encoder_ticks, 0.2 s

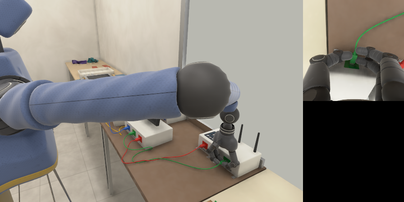R joints 110 50 -125 90 -68 12 35, 824 -460 40, 3 2 -100, -6 100 2, 6, tips 0 -14 158, 15 14 159, -15 16 160. Torso joints 636. Base. Camera 159 -929 658, 48 80 -37, 86 -52 0
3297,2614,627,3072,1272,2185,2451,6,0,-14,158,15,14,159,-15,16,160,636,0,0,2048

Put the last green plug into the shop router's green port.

3296,2608,628,3060,1271,2189,2446,0,0,10,141,15,-6,148,-15,-6,147,636,0,0,2048
